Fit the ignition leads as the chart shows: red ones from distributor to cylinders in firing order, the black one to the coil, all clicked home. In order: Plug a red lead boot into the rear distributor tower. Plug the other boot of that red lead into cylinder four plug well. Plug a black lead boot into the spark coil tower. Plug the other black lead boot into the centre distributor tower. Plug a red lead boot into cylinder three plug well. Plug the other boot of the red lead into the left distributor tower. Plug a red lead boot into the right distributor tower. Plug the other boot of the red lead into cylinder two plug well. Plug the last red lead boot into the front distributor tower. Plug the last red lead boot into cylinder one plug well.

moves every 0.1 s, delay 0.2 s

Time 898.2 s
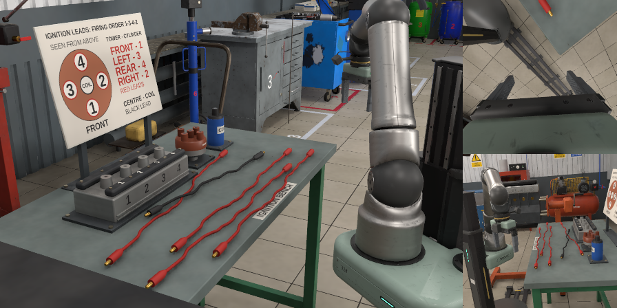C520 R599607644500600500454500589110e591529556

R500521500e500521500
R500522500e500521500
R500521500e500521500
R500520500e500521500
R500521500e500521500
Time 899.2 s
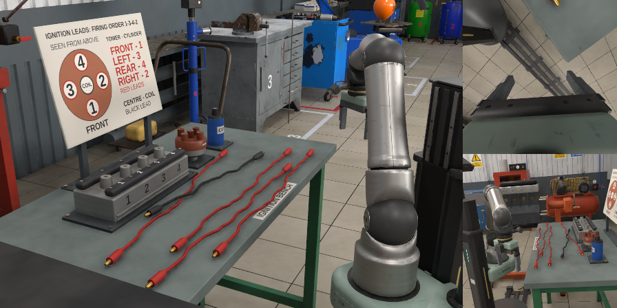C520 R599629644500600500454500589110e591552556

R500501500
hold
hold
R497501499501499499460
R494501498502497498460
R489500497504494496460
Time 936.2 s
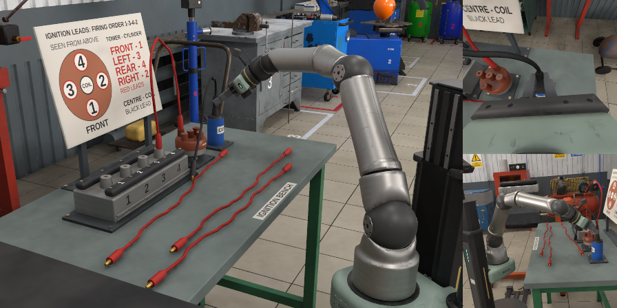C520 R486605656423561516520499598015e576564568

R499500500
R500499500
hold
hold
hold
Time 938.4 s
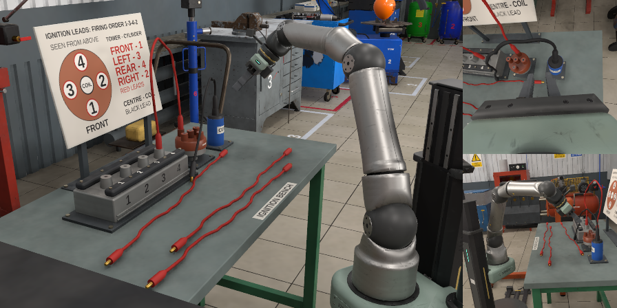C520 R504590639434575505524516596024e580556556

R500518448490503497500
R495522450490503499500
R491526453491503500500
R487529455493503502500
R484531458494503504500
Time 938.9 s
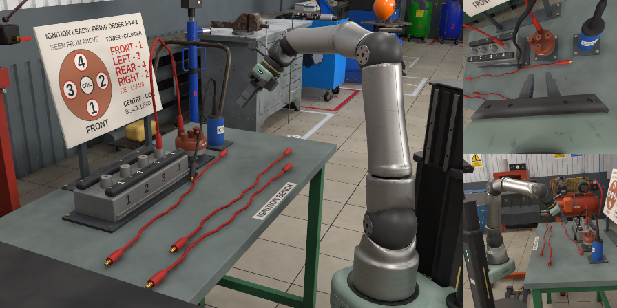C520 R506598611438578494532533589024e583546536

R482532461494503505500
R479534464495503506500
R476535468496502507500
R473536474496502509500
R471536479497502510500e497504517
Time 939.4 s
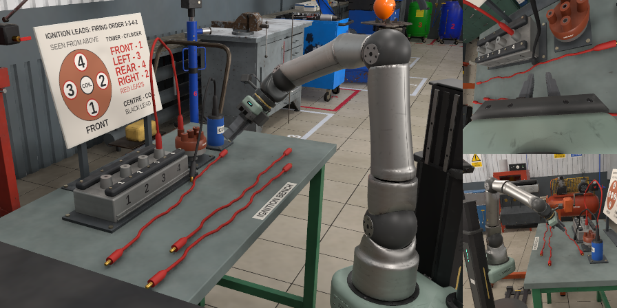C520 R496616589430571490533545583024e583543524

R472533486498502509500
R475527493499502507500
R480519496499501504500
R488511499500500502500
R494505500500500501500
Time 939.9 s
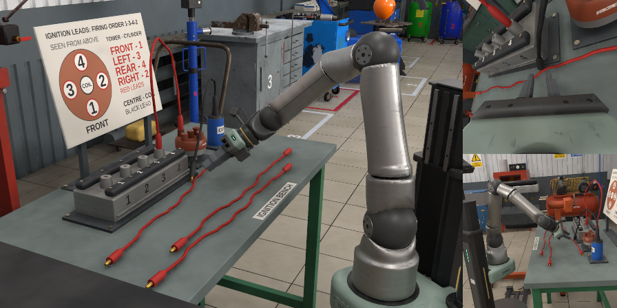C520 R480634580420559489529554579024e580547536

hold
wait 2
R500500501
hold
R500499502
hold
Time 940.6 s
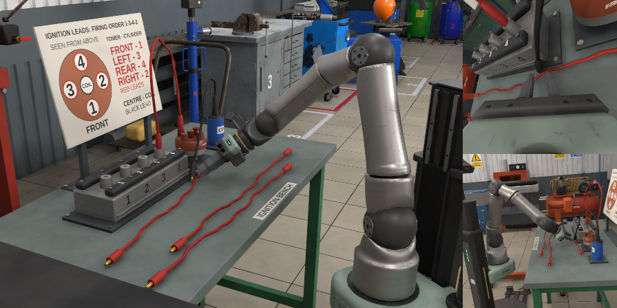C520 R479636580419558489528554579024e579547538

hold
hold
R497500501
R493500502
R489500503499499501500
R487501504
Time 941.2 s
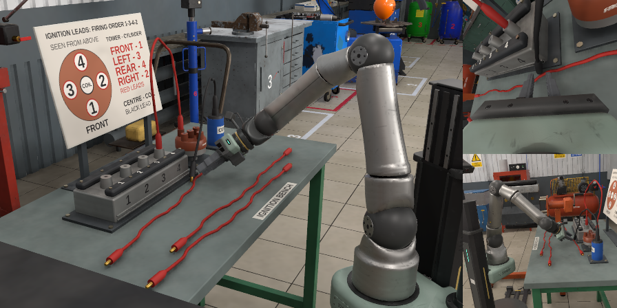C520 R478635581419558489528554579024e579547538

R488501504
R492500503
R496500502
hold
hold
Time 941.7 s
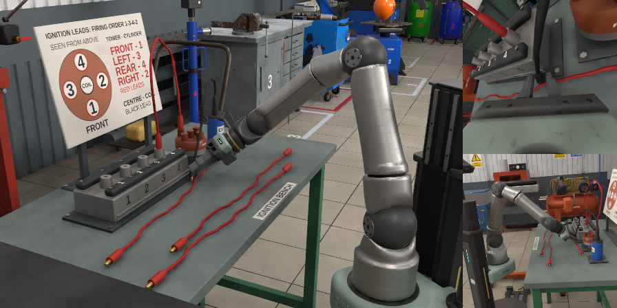C520 R472636583419557488527555579024e576549543

R500500499500500500476
hold
R500500500
hold
hold
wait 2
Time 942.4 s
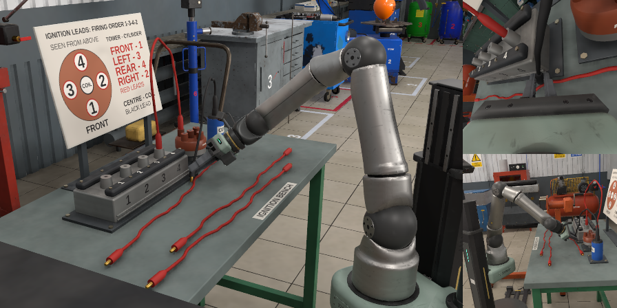C520 R472636583419557488527555579015e576550543

hold
R500500499
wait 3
R503495500501500499500
R506488501503501499500
R510477503506501499500
R513469508509501498500
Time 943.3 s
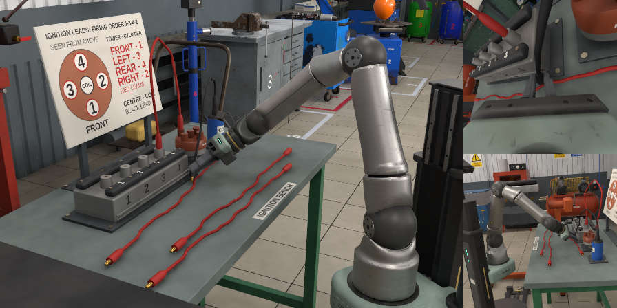C520 R472635583419558488527554579015e576549541

R513461516512501497500
R510459525514501496500
R505462535515502496500
R499468542516502496500
R492477546516502496500
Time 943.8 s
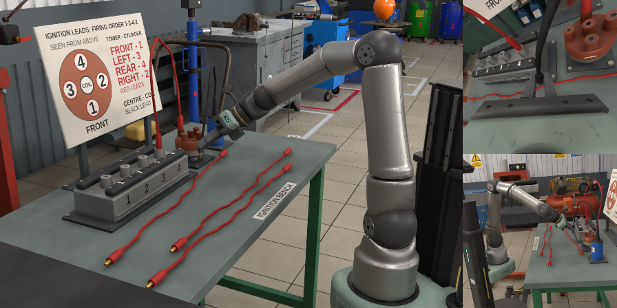C520 R479615592422563503531534589015e580544527

R485485547515502497500
R481494542514502497500
R480501533512501497500
R484504521508501499500
R489505512505501500500
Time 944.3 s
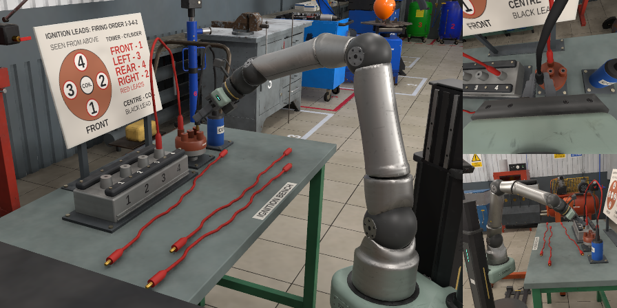C520 R473606614427565522535509593015e576547536

R495503505e499502507
hold
hold
hold
R500500500
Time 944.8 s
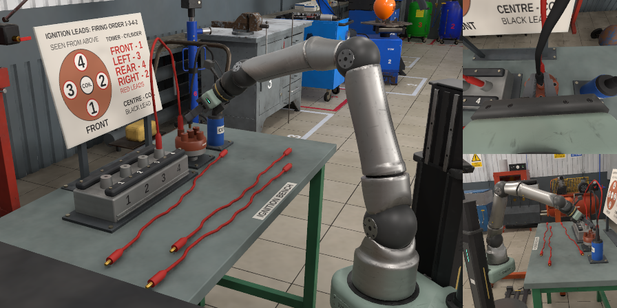C520 R468608620428563528536500593015e572549541

hold
R500502501500500499500
R500504502501499498500
R500506501
R501508500
R500511500
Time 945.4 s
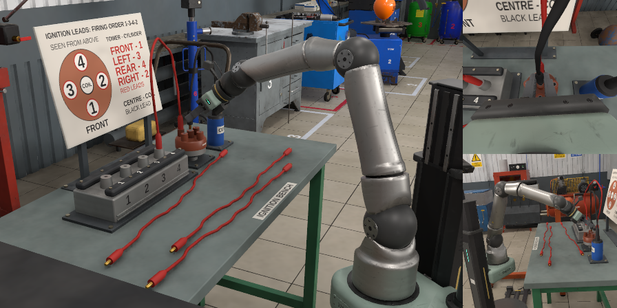C520 R468609621429564528536499593015e572550542

R500512500
R500515500
R500515500
R500515500
hold
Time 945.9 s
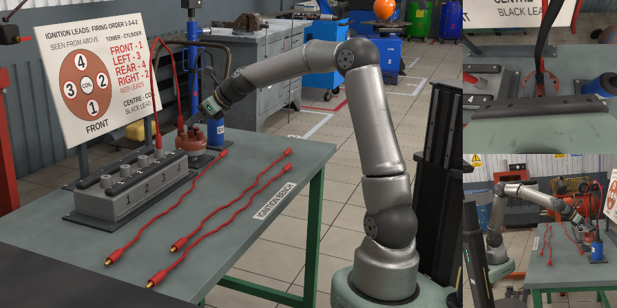C520 R468613620428563529536498593015e572550543

R500506501
R500500501
R500499500
R500498500
hold
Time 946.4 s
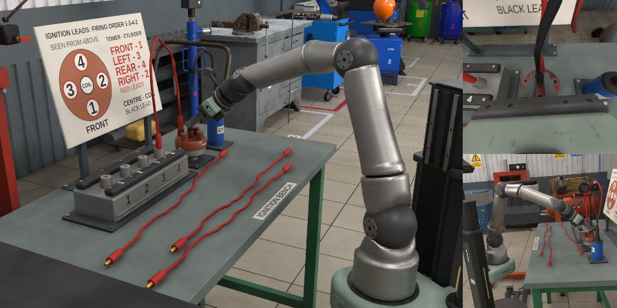C520 R468613621428564528535499594015e572550543

hold
R501498500500500500510
R501498500500500500509
hold
hold
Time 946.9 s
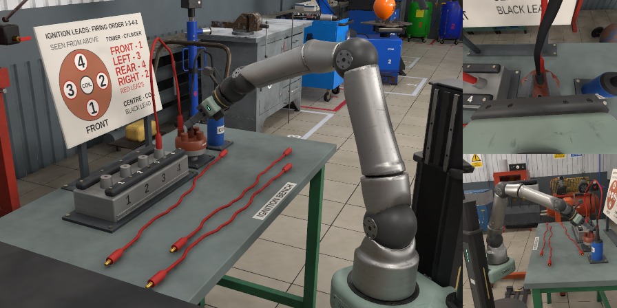C520 R468613621429564528535499593025e572550543

R500501500
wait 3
R503496498500501500500
R507491495499501500500
R513483489497503499500
R518478485494505497500
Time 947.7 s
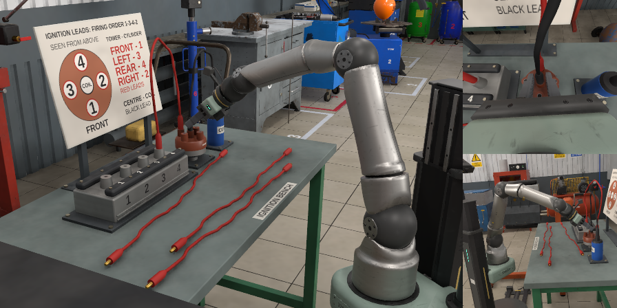C520 R468612620429564528536499593024e572550542

R520473477491507496500
R521473472488509496500
R519475466486510495500
R515479464485511494500
R511483461486511494500
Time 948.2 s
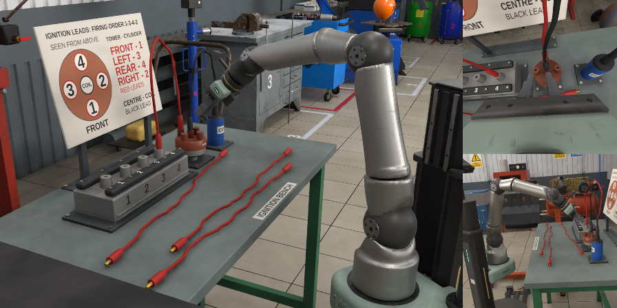C520 R478600610435571526546509588024e577545529

R509486458486511495500
R506490456486511495500
R504493455485511494500
R502495454485511494500
R500498454486511494500
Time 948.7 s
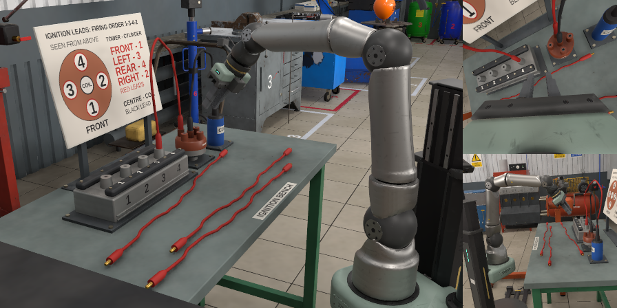C520 R485591588448583518565525572024e582542516

R498500454486511494500
R497502454485511495500
R496504455485511495500
R496505455486511495500
R495507455486511495500
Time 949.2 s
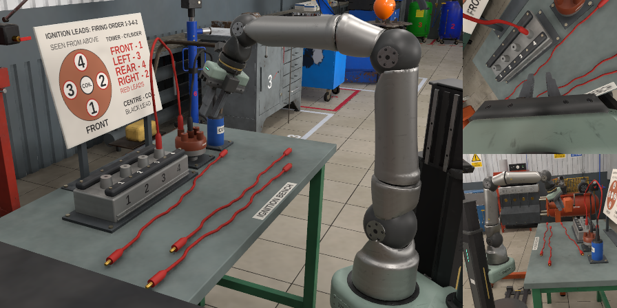C520 R485590563460591504581534547024e584542511

R494508455485511495500
R493510456485510495500
R493512457486510495500
R492514457486511495500
R492515459486511495500
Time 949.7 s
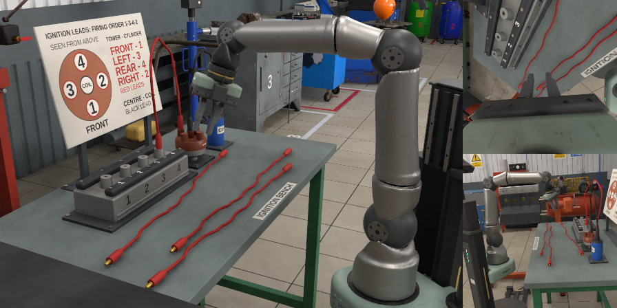C520 R482594538468594486592534519024e584542509

R492517460486511495500
R491519460485511495500
R491522461485511495500
R492523463486511495500
R492526465486511495500
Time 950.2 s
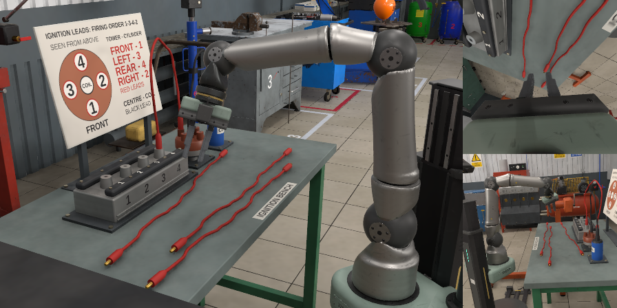C520 R478603515473591468596525491024e581542510

R492529468486511495500
R492533472486510495500
R494535476487510496500e486504514
R495535483489509497500e486504515
R497531489492507497500
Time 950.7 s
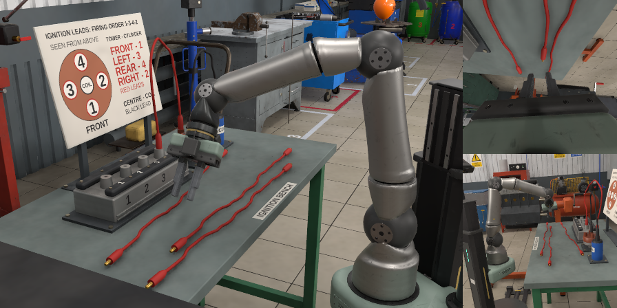C520 R474619496474583450594509466024e575543513

R498523492495504498500
R499514497
R500507500
hold
R500500500
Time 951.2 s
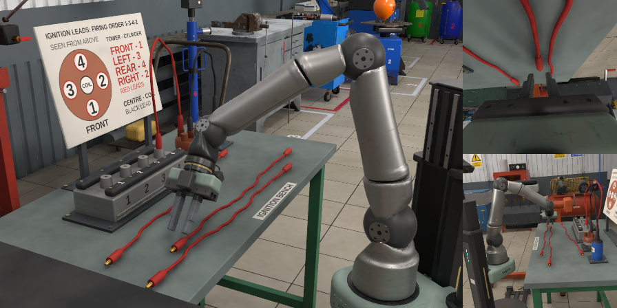C520 R472633490472577442589499455024e568545519

hold
hold
R500503500
R500507500
R500511500499500501500
R500514500
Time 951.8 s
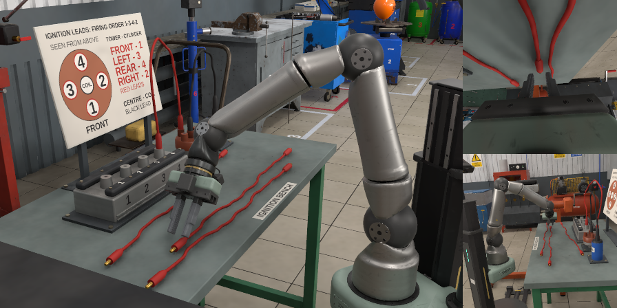C520 R472635490472577443589500455024e567545520

R500513500
R500508500
R501504500
R500504500501500500476
hold
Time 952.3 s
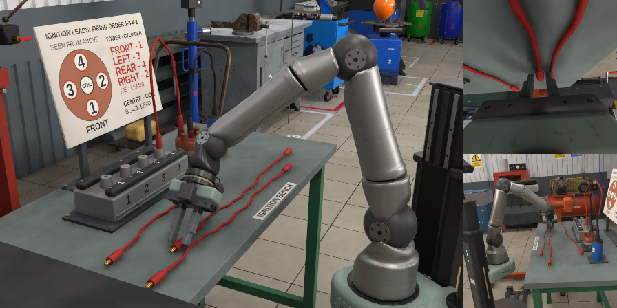C520 R472640490471576442589500455024e565546522

hold
R500503500
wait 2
R500499500502499500500
R500494501504498500500
R499485504506496501500
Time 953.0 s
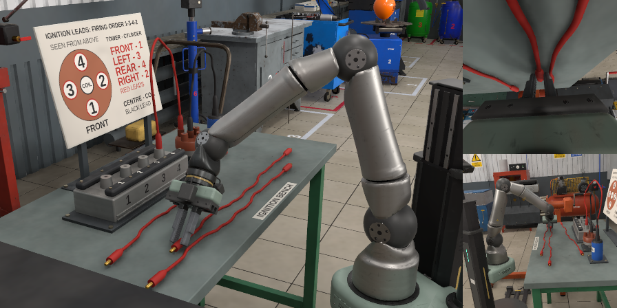C520 R472640490471576442589500455015e565546521

R498478506509494502500
R498475509512493502500
R497474512515492502500
R495475516516491502500
R494477519515490503500
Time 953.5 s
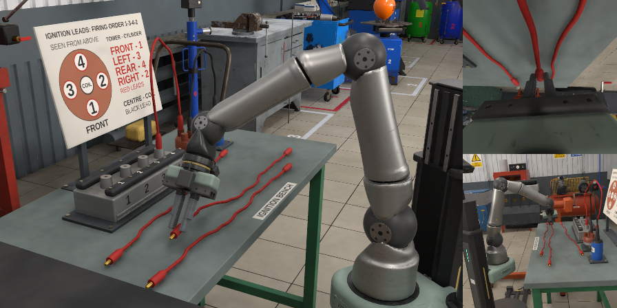C520 R472631492473583451593509464015e569544517

R494479521515490503500
R493481522515491503500
R492483524516491503500
R492485525516490502500
R492486526516490502500
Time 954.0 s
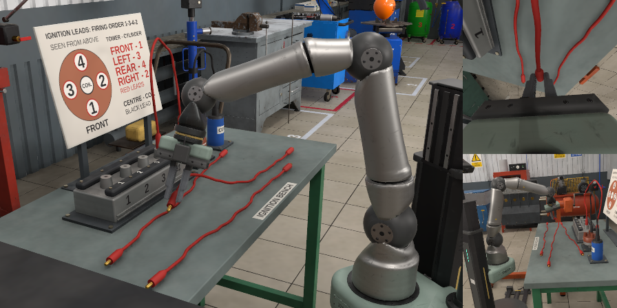C520 R468619503475593472597522486015e571544515

R491488527515491503500
R491489527515491503500
R491490528516491503500
R491491528516491503500
R490491528516490503500
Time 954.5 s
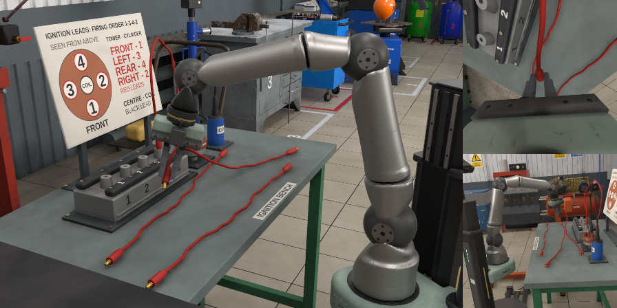C520 R463611518473596496596527511015e569544515

R490493529515490503500
R490493529515491503500
R489494529516491503500
R489495528516491503500e498501505
R489497529516491503500
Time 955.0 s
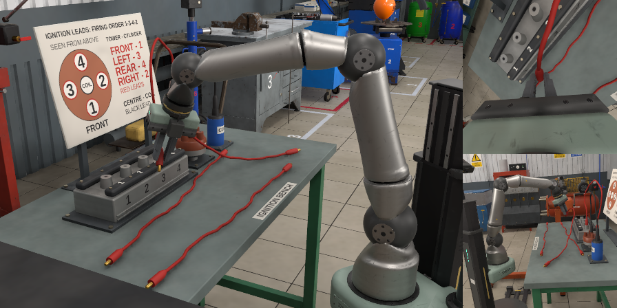C520 R458607534466592518590526536015e568545516

R489498530516491503500
R488499528516490503500
R488499528515490503500
R487502529515491503500
R486504528515491503500
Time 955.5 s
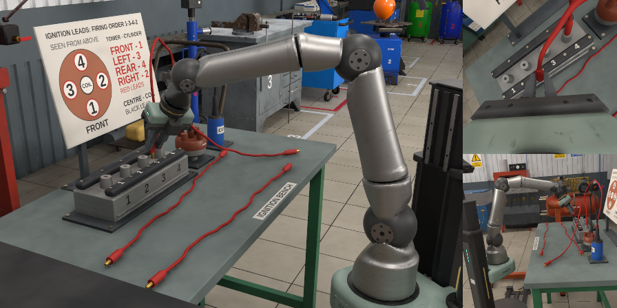C520 R451605549456582537579516558015e566545518

R486505524514492503500
R488506520512493503500
R491505514509495502500
R495504508505497501500
R498503503
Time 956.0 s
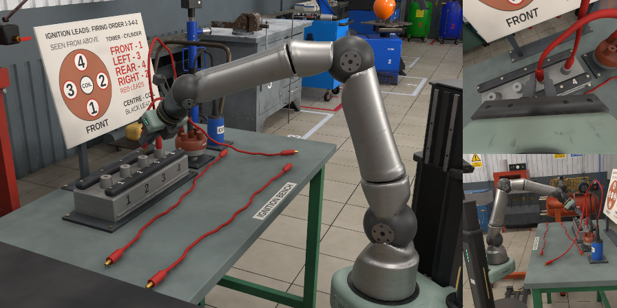C520 R443607564445567549568503573015e563546520

R499501501
hold
hold
hold
hold
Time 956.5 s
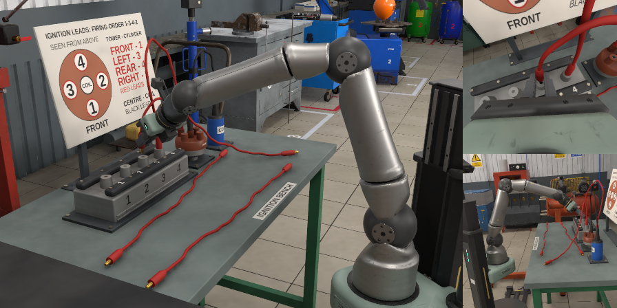C520 R442609566443565550566501575015e562547521

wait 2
R501503499501499500500
R501506499502499499500
R501508499
R501510500
R501510500
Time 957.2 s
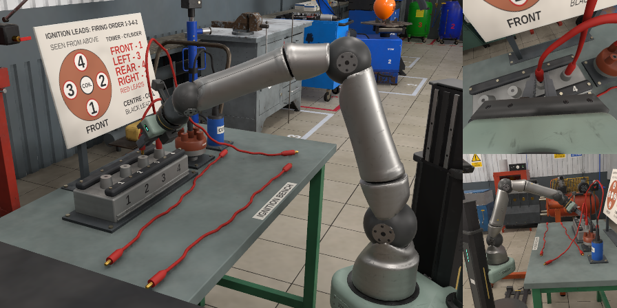C520 R442610565442564550565499576015e562547521

R500512500500500500500
R500515500
R500515500
R500514500
R500509500
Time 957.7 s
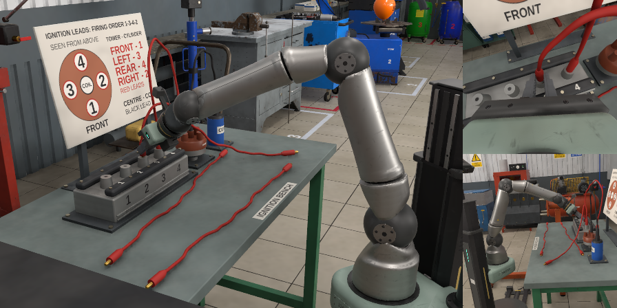C520 R442614565441563551565499576015e561547520

R500504500
R500499500
R500497500
hold
hold
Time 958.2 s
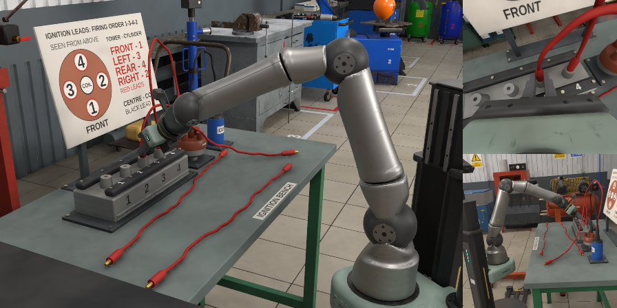C520 R442615565442564551565499576015e560547521

R500497500501500501510
R500497499501500501509
hold
R501501500
hold
